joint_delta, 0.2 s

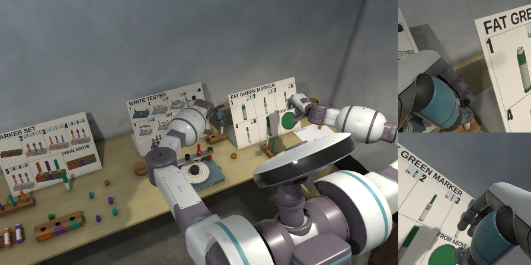R joints 98 86 -82 116 21 -50 72, 729 -549 241, 42 -22 -88, 86 -20 46, 31, tips 21 33 153, 34 84 155, 9 83 154. L joints 105 5 -90 55 79 -39 44, 920 -246 134, -13 -44 -89, -96 29 0, 5, tips 21 -45 153, 34 -71 155, 9 -70 155. Torso joints 461. Base. Camera -268 465 1309, 66 -32 -67, -43 -90 1

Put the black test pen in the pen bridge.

R500500500500500500500501t500500501i500500500m500500499 L522506511517504475510495t501492498i499505498m499504498 B500500500
